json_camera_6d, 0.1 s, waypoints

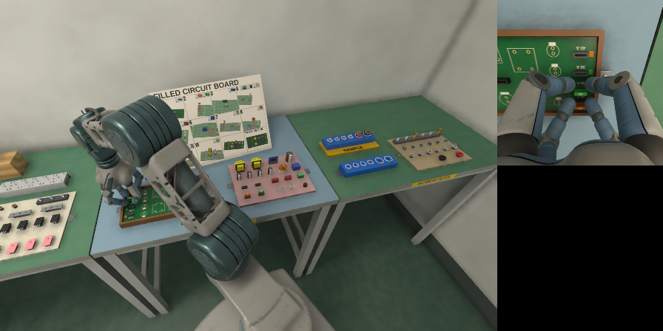R -392 102 784, 0 70 71, -86 -37 36, 27, tips 0 -23 157, 23 0 157, 0 23 157, -23 0 157. Base. Head -37 45. Camera 1436, 0 -70 -71
{"arm": {"position": [-0.392, 0.102, 0.784], "rotation": [-0.510, 0.613, -0.603, -0.860, -0.365, 0.357], "gripper": 0.027, "thumb": [0.000, -0.023, 0.157], "index": [0.023, 0.000, 0.157], "middle": [0.000, 0.023, 0.157], "ring": [-0.023, 0.000, 0.157]}, "base": [0.000, 0.000, 0.000], "head": [-0.644, 0.793]}

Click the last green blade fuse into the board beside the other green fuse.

{"arm": {"position": [-0.382, 0.088, 0.770], "rotation": [-0.511, 0.612, -0.603, -0.859, -0.362, 0.361], "gripper": 0.027, "thumb": [0.000, -0.024, 0.157], "index": [0.023, 0.000, 0.158], "middle": [0.000, 0.023, 0.157], "ring": [-0.023, 0.000, 0.158]}, "base": [0.000, 0.000, 0.000], "head": [-0.642, 0.793]}
